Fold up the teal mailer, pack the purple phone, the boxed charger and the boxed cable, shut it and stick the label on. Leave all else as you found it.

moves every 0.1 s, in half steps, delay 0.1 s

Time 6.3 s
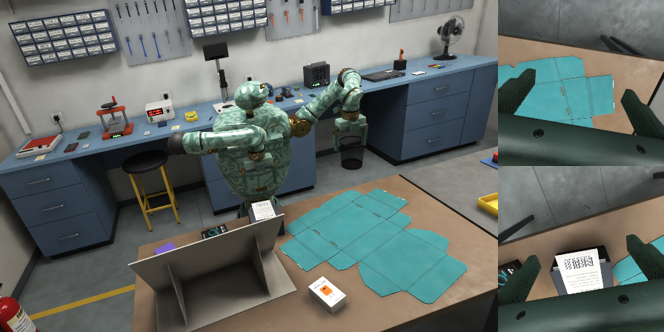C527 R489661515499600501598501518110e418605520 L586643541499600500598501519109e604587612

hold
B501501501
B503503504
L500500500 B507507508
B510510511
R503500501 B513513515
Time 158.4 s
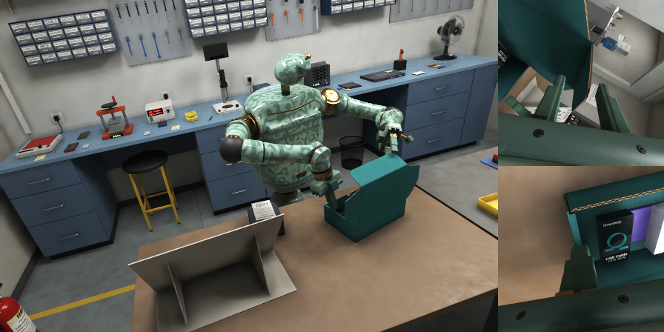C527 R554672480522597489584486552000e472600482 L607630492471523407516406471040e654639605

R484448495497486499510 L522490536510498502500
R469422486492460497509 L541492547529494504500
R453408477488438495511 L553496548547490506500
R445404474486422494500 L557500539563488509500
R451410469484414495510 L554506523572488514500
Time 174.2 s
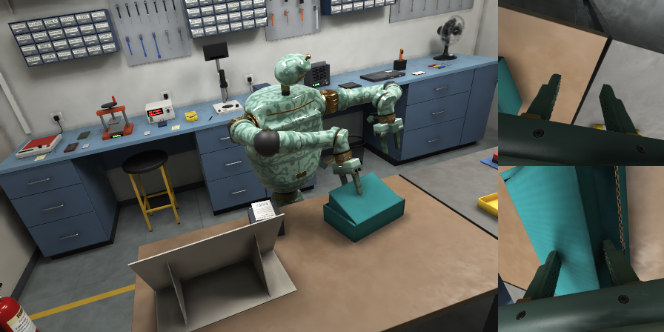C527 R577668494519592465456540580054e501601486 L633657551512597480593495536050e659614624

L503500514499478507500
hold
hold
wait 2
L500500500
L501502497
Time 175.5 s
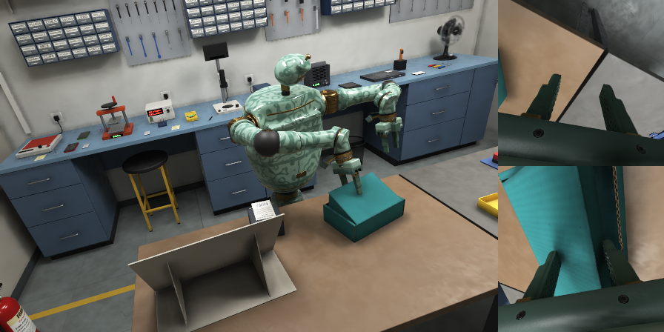C527 R576668495513596476454527584072e501601487 L634657553510598482587500549050e659613628

R489510523535500516506
R488520521524500513500
R492524515516500510500
R495522509510500506500
R496518506506500504500
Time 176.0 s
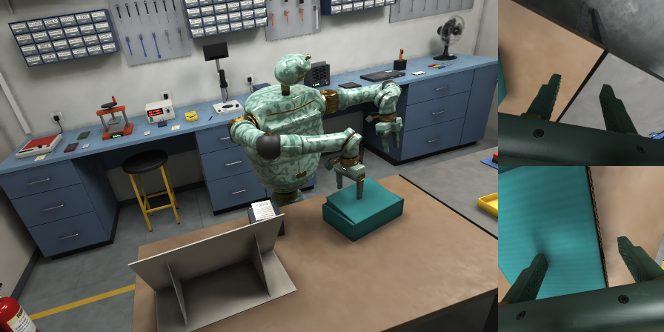C527 R574671499501600499452501588090e503605487 L634657553510598482587500549050e659613628

R497512504506500504500
R499508503506500504500
R499506503
hold
hold
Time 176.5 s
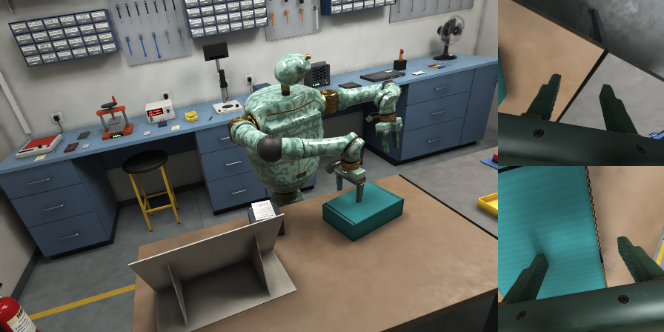C527 R573674499499600503452497588089e504607487 L634657553510598482587500549050e659613628

R494484501503502501500
R484466499503508501493
R454458489500530496500
R420462482499552494486
R393470473500566491500
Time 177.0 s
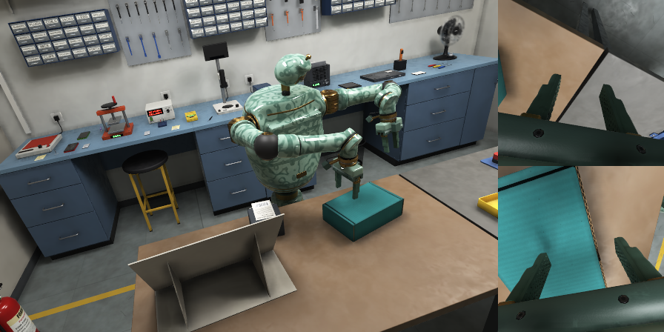C527 R569668498500600504461497592083e498602485 L634657553510598482587500549050e659613628

R380480470499576489493 L498498501
R377486467499578489500
R375486468497578490492
R374486466496580491500
R373486465495580494493
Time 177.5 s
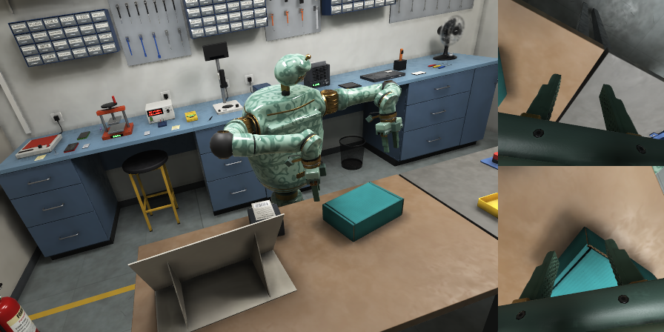C527 R538663490511599498528499596060e461596484 L634657553510598482587500549050e659613628

R371488466493580495500
R378488469493576495497
R403490476494560496500
R433494482495542498500
R466496490498522501500
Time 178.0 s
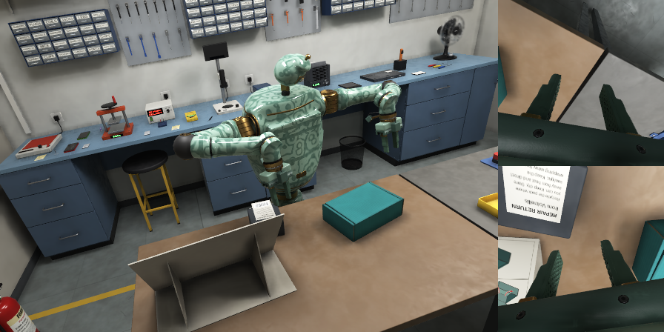C527 R507659482512598484582499557050e429599498 L634657553510598482587500549050e659613628

R489498496
hold
hold
B499500499
B495503492
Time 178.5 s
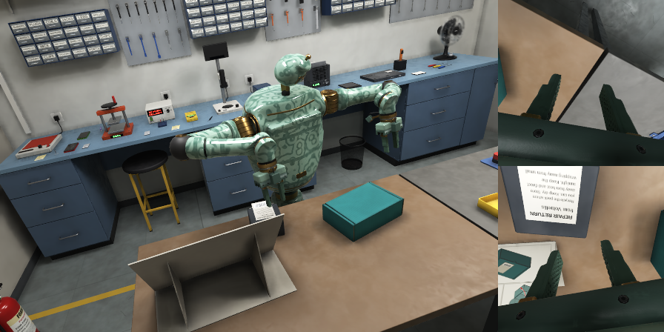C527 R503659480510598482587500549050e426600500 L634657553510598482587500549050e659613628

B486508480
B476514466
B467520454
B461524445
B458526439
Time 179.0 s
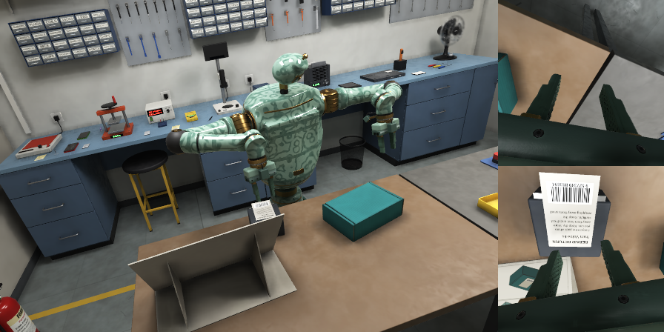C527 R491659493508598482592500540050e417600520 L629657553509598481592500540050e661613626

B457526438
B457526439
B461524444
B467520453
B474515464
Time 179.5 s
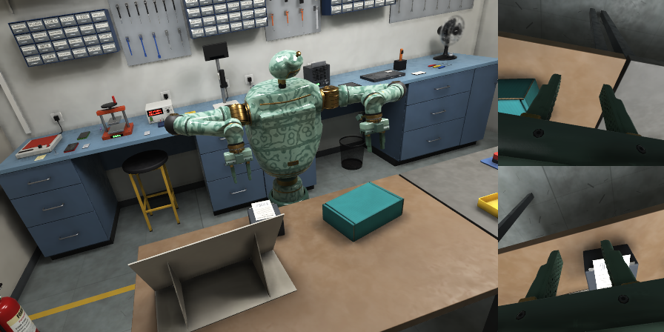C527 R470659530504598480598500519050e403601572 L618657557504598479598500518050e665613620

R499502498500500500500 B484509477
hold
hold
hold
hold
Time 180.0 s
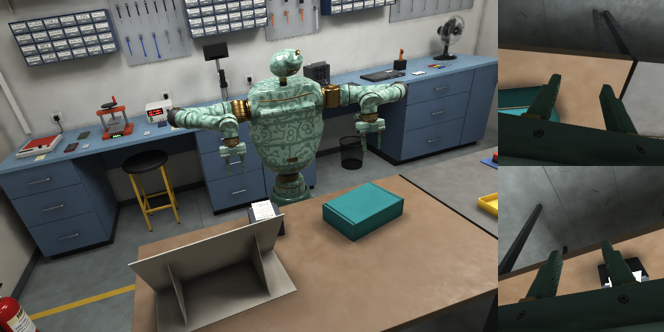C527 R465659542502598479599500511050e401601590 L614657558502598479599500511050e666613618

hold
R500498500
hold
hold
hold
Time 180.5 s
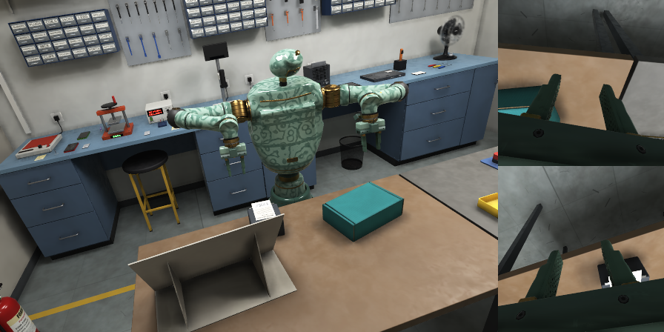C527 R465659541502598480599500511050e402601590 L614657558502598479599500511050e666613618

R500498500498498501500
R504500494497488508500
R509500487495474518500
R514500475491454531500
R521500465487436542497
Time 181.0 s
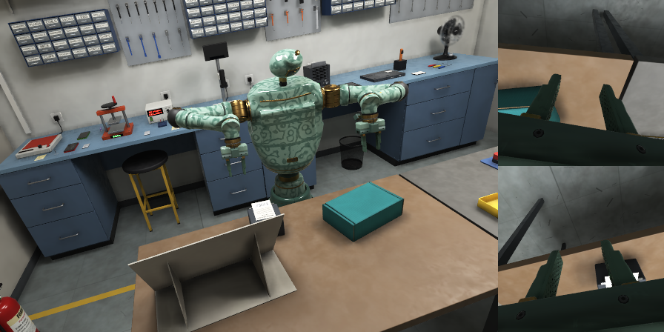C527 R466659540498597478598507521050e404599587 L614657558502598479599500511050e666613618

R525500461485428546500
R526498458482428545500
R528498457475430539500
R530496456468430534500
R533496454460428527500e494530496
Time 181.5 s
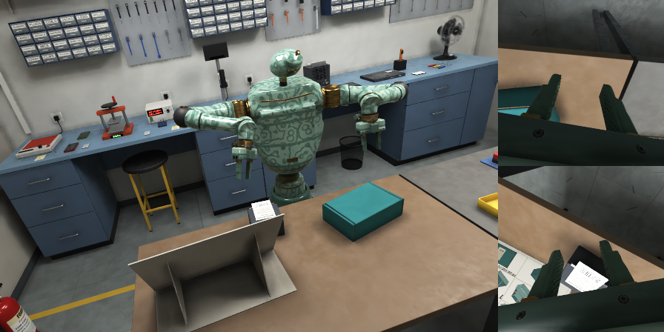C527 R473659529482587455556547568047e414596573 L614657558502598479599500511050e666613618

R536496455455428522500
R537498457458432519500
R535506458463440516500
R532526457474458511497
R528542457487478504500
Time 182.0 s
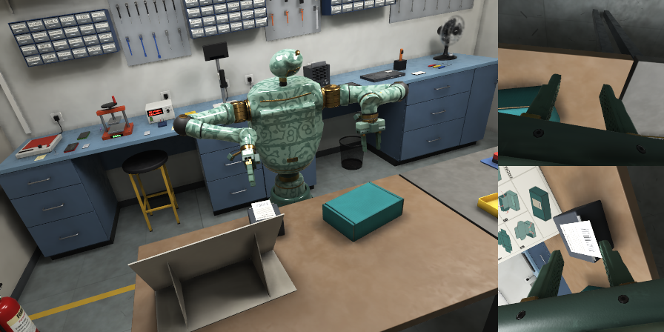C527 R482659517506562422499578562047e411606574 L614657558502598479599500511050e666613618

R520542463494492501500
R511532477
R504516489
R499504498
Re502492499
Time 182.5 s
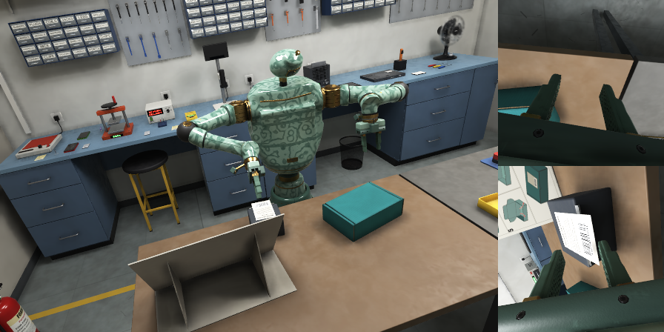C527 R487668509513557419490582556044e414612570 L614657558502598479599500511050e666613618

hold
hold
R505520491500500500497
R509538482500500500496
R508532476
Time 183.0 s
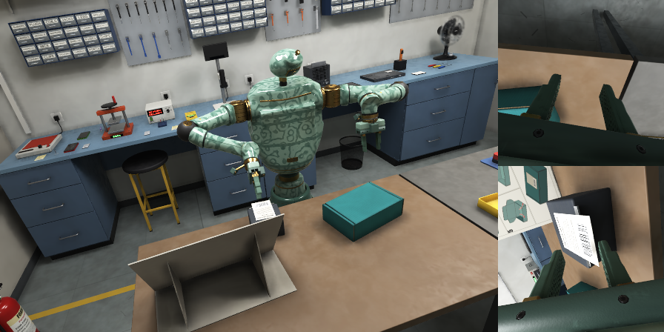C527 R488671508513557419491582557040e417613568 L614657558502598479599500511050e666613618

R505514475500500500496
R503502479
R502498486500500500490
R502492495
R499486503500500500484
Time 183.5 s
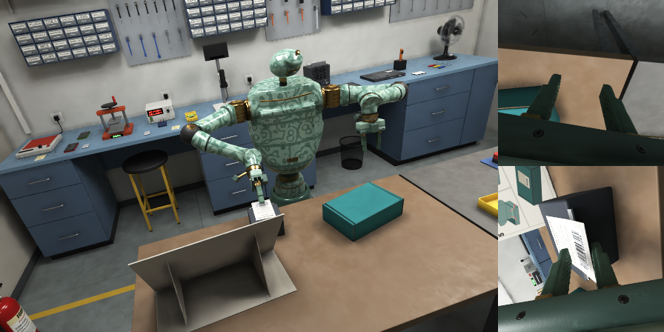C527 R489675502513557419491582557026e419614566 L614657558502598479599500511050e666613618

R498486505
R498490505500500500490
R500494504
R500494504
hold
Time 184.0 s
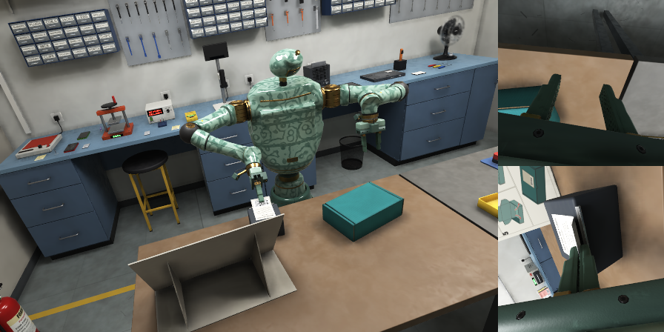C527 R489672503513557419491582557000e418613567 L614657558502598479599500511050e666613618

R498496505
hold
hold
hold
hold
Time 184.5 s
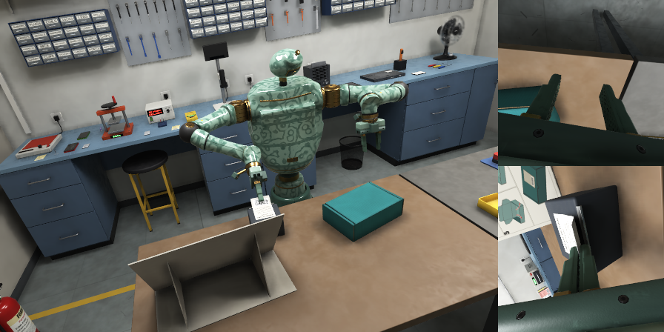C527 R489671503513557419491582557000e418612567 L614657558502598479599500511050e666613618

R502488499502500499500
R503476496
R503460492504500500500
R501448488510500502500e503458501
R502440486512500501500e505450502
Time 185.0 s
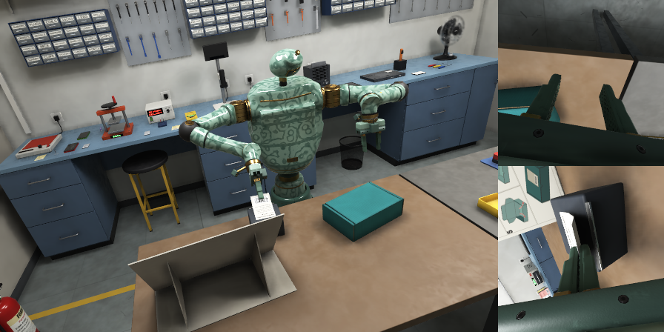C527 R489667502513559420491581558000e418609567 L614657558502598479599500511050e666613618

R503440487513500503500e508450503
R502440490513500503500 Le501498502
R502444495513500503500
R500458496512500501500e509464505
R500466496507500501500e506472504
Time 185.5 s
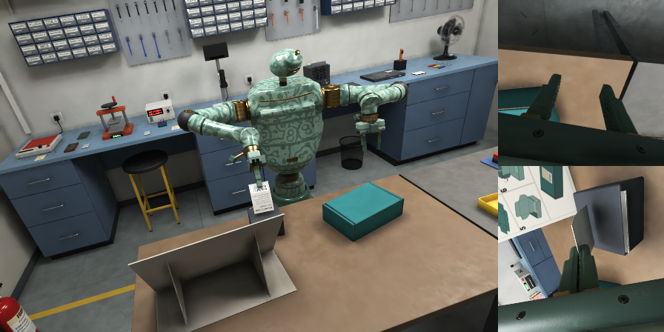C527 R490651499511568428489573567000e419598568 L614657558502598479599500511050e666614618

R501484502e503488501
hold
hold
R499500498
R500498500 L499500498500500500497
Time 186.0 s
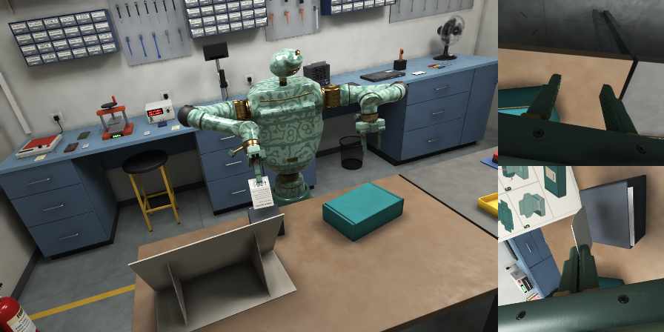C527 R490647499511571430489571570000e420594568 L614657558502598479599500511050e666613618

R509498500 L497500490499498503500
R523500497500498500500 L494500479501496506495
R547500492500494500500 L491502460504494512500
R569500490500492500500 L489504445504492516495
R588500488500490500500 L486504440504492518500
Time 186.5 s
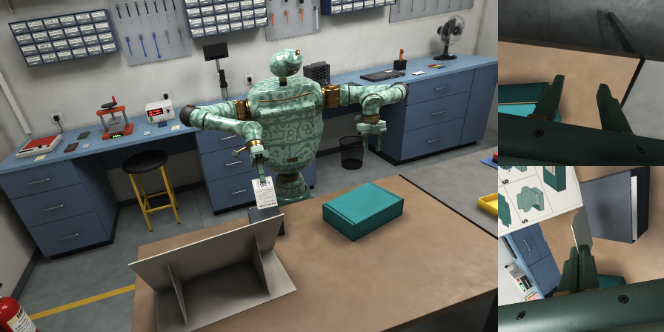C527 R495647498512571430487571570000e424593565 L613657553498598480599504514042e665614614

R597498488500488500500 L485504438504490518495
R601498488500488500500 L485502438502490517500
R603500487499488498500e582492466 L485502438502490517495
R603500487499488498500e583498470 L485502438503490519500
R601498488500488500500e583502474 L484504436503490519495
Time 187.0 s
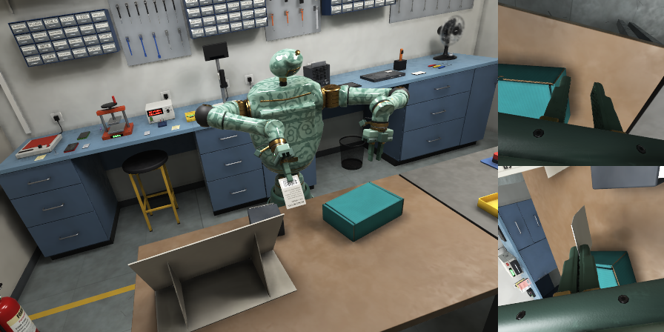C527 R521647494519571432480570568000e444591555 L609658536484597484595520523027e660616603

R600498486500488500500 L484504436502490517500
R600498486499488498500 L487500437502492517495
R601498488499488498500 L485500438502492517500
R601498488499488498500 L485502438502490517495
R598500487500488500500 L485502438503490519500
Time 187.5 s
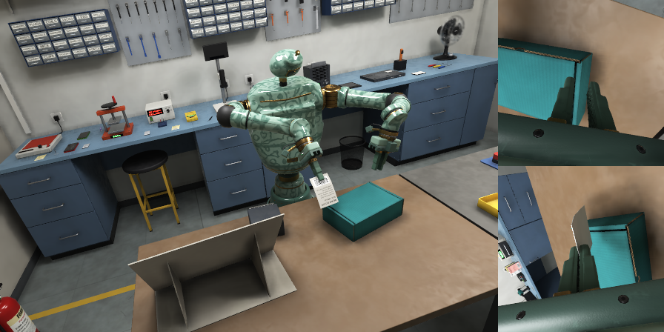C527 R549647490526571435473570566000e467594549 L605659518469594485588534532017e653619591

R598498487500490500500 L485502438503490519496
R594500487497490499500 L484502436502490517500
R584506490497490499500 L487502437502490517493
R563510491499492498500e564524513 L485500438504490516500
R541514493499494498500e546516511 L486500440504490516500
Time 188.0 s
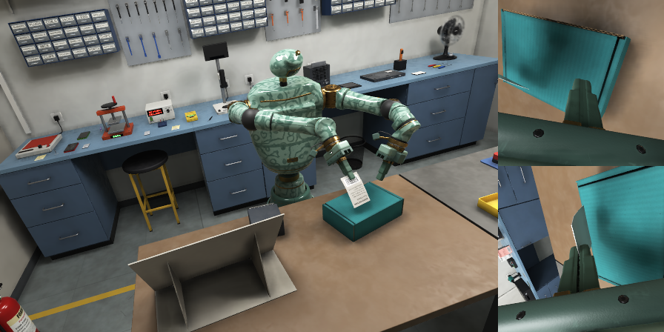C527 R575648487532571438467570563000e491601551 L601660501454588485578547541000e642621579

R518512496e521512505 L488498453502492513500
R504510500 L491500469500494509500
L495498485
R500500500
R500498500
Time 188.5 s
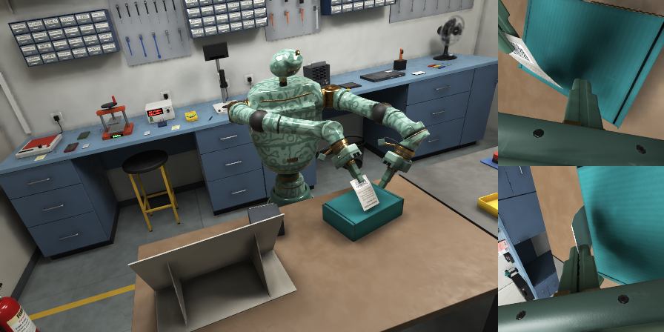C527 R580652486535571438466571562000e497604552 L598660490446583484570554547000e630621571

hold
R499500503
R497510504500502500500
R496518506
R496520506500502500500
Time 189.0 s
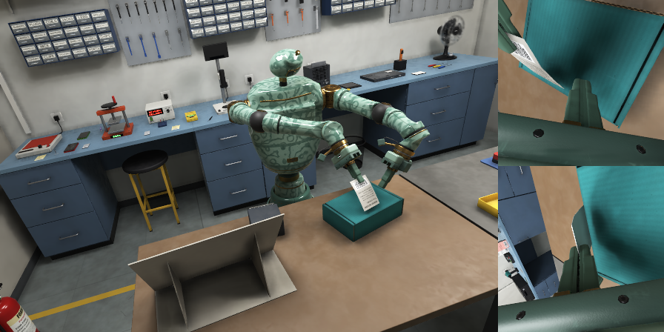C527 R580652486534571438466571562000e497605552 L599660490447583484570554547000e630621571

R497520504
R494518510497502499500
R489516519495500498500
R487518522495500498500
R488526521495500498500 L496498500
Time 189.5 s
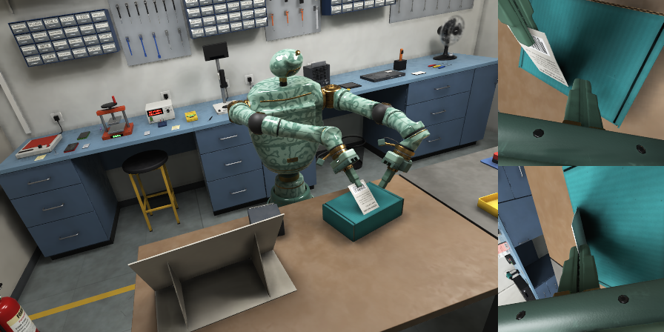C527 R579658488534569437467572561000e495606551 L599660490447583484570554547000e630621571

R490532521495500498500 L478504491500502500500
R493534517495500498500 L454510480
R494534510496500496500 L437518471500502500500
R495532507496500497500 L433526468
R497520504497500499500 L450536476
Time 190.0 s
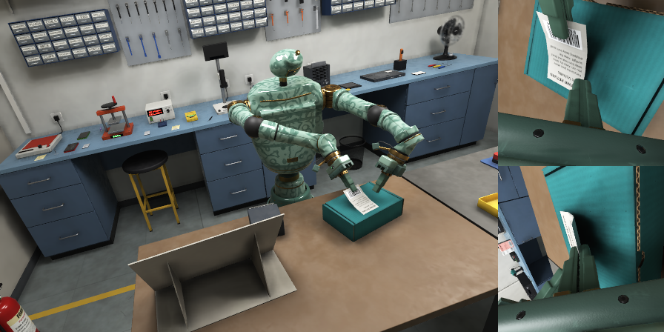C527 R577666493536565433469576558000e491609550 L590663486446583485571554546000e622621567

L471540486
R501498502 L488536495
L497526499
L500514500
hold
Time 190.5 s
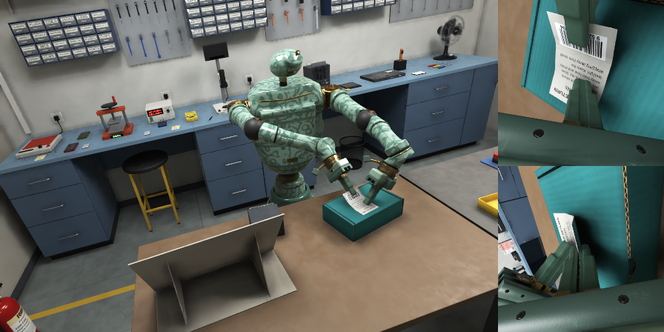C527 R576669493536564432469577557000e490611549 L582672482446583485570555545000e610623563

hold
R503490496500500500525
R505484491500500500535e508486503
R500486500
R491492518500500500505
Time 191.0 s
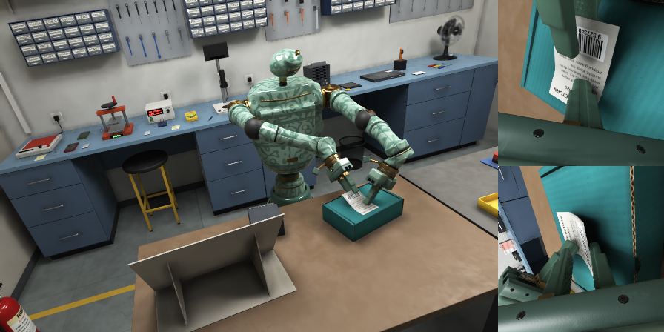C527 R577667492536564432470577556035e491609550 L582672482446583485570555545000e610623563

R479496535
R474496546
R480494537
R487494522 L500504500
R478492522504506500500 L498492505
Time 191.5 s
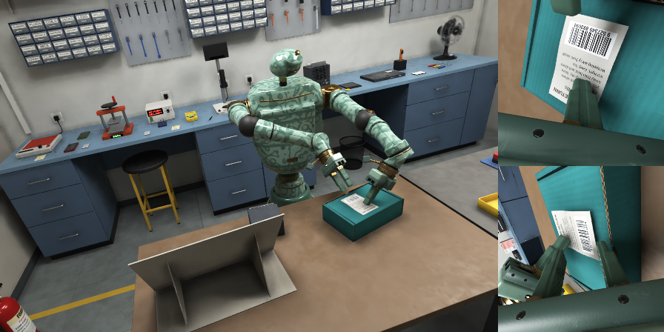C527 R572666501536564432470577556041e485606549 L582672482446583485570555545000e610623563

R461490530507512501500 L495480512
R440488536511524499500 L484472530
R421490539517534498500e466462503 L475474548e581504533
R407494537521542498500 L472496556
R401496534524548499503 L474516551
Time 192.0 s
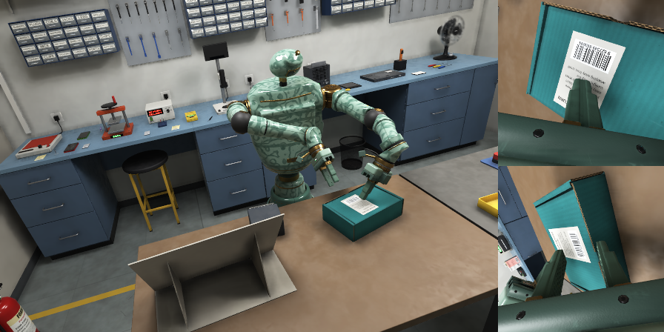C527 R559664509526569433480572567041e477600548 L579667488447583484571554546000e623625567

R399498535526550498500 L483528533
R397498535526550498500 L494528514
R397498535524550495500 L498518505
R400496536522550491500 L499504503
R400496536522550489500 L503490505501502497500
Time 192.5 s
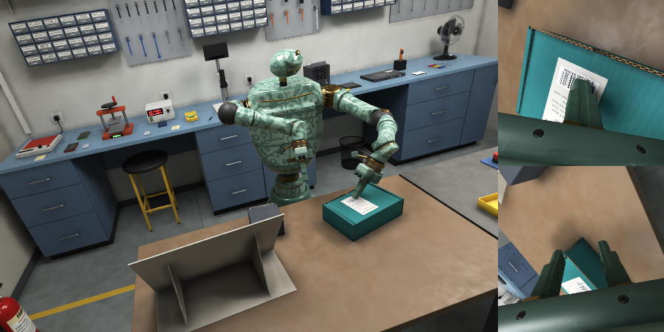C527 R533663518501583444516555582044e465590551 L576672495446583484570555545000e630628572

R402496537521550488503 L508472516500502496510
R402496537520550486500 L524458544498506487509
R403494539519550484500 L544458574496512478510
R403494539516550483500 L558470599493514472500
R405494538516550483500 L564480611494516470509
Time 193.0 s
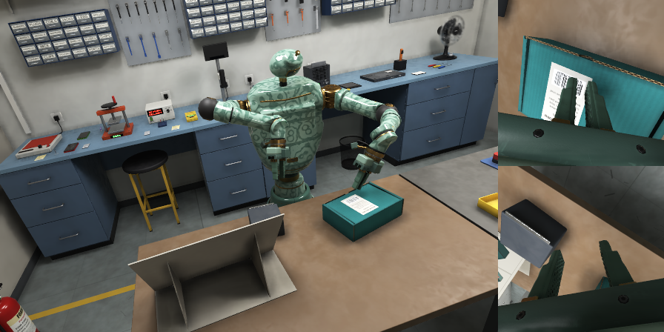C527 R506661528491592462558536573047e444585557 L581665504454587485577548541018e639623577

R407496537513550480500 L567484616495518467500
R408494535509548478503 L566484615495518467509
R407494533506550477500 L567484612495518467500
R408494535507550479500 L568482614495518467510
R418494532506544481500 L568482614495518467500
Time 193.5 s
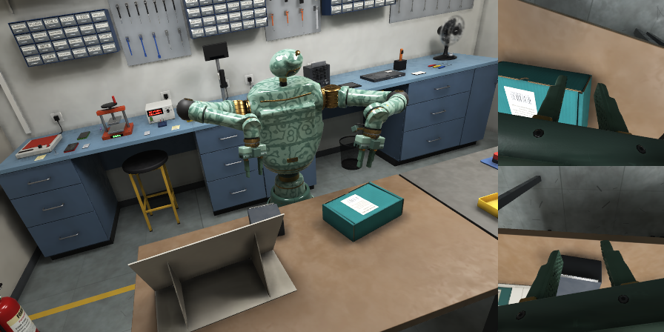C527 R481660537496597475590515541050e417588574 L598661534479596483594525525036e658616598

R431496528505538482500e433548576 L565484608496516469504
R451498518503528487500e455546554 L551488584497512475500
R470500511504516494500e474526533 L533492557500510482500
R487500504501508497500 L518496527502506490500
hold
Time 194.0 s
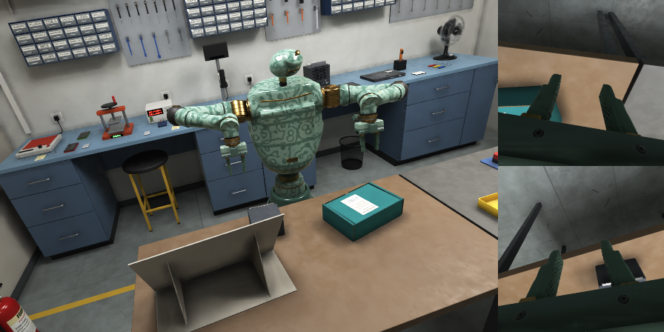C527 R465659543503598479599500513050e402598590 L613657559501598479599502512050e666613619

hold
L501498502
R498500501
hold
hold
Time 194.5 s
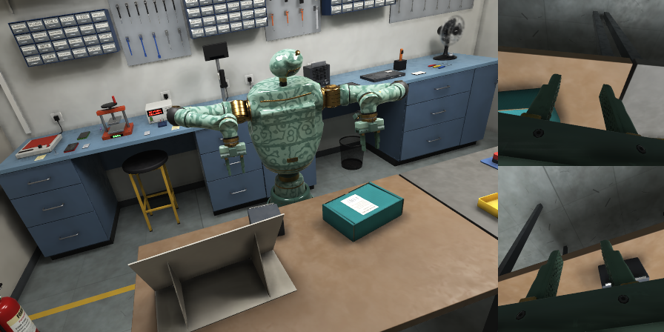C527 R465659543502598479599500511050e401599591 L614657560502598479599500511050e666612619

hold
hold
hold
R500498500
hold
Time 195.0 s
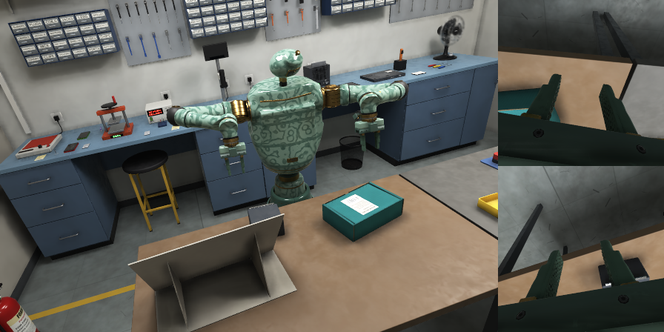C527 R465659543502598479599500511050e401599591 L614657560502598479599500511050e666612619

hold
hold
hold
hold
hold
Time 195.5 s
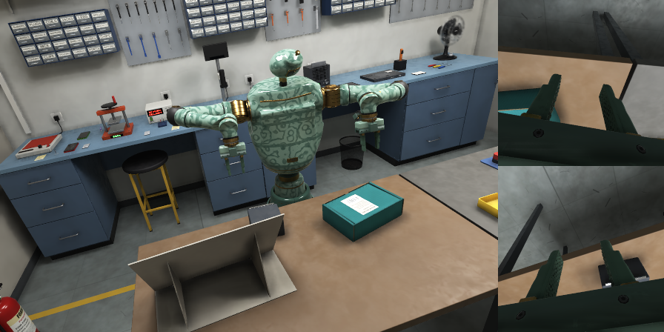C527 R465659543502598479599500511050e401599591 L614657560502598479599500511050e666612619

done
